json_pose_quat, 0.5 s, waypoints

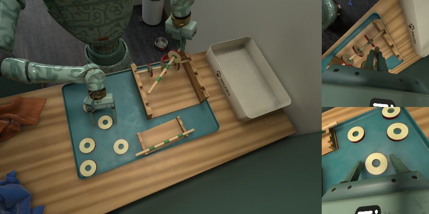R 623 -97 822, 70 -10 -71, -14 -99 0, 80. L 451 302 988, 20 17 -97, 74 62 26, 10. Base. Camera 843 -2 1527, -28 22 -93, 34 93 12
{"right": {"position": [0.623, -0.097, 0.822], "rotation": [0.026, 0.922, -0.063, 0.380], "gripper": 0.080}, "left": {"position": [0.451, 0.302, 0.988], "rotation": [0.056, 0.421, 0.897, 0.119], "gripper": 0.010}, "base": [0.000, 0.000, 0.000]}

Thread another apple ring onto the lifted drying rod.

{"right": {"position": [0.623, -0.098, 0.821], "gripper": 0.074}, "left": {"position": [0.451, 0.302, 0.989], "rotation": [0.057, 0.421, 0.897, 0.119], "gripper": 0.000}}
